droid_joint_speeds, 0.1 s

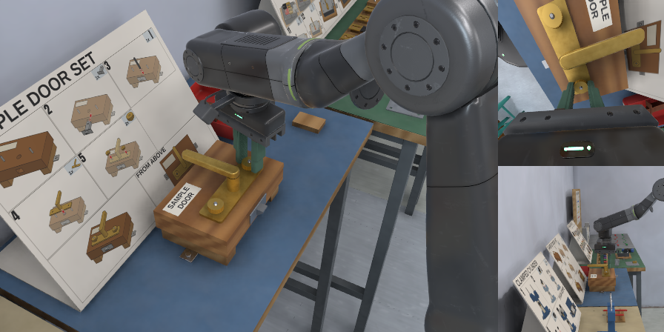R joints -20 34 76 0 70 82, 572 120 93, 0 0 -100, 88 47 0, 25. Torso joints 378. Base. Camera -51 343 688, 69 -25 -68, -34 -94 0

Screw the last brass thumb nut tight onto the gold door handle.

[0.00, 0.00, 0.00, 0.00, 0.00, 1.32, 1.00, 0.000, 0.000, 0.000, 0.00]
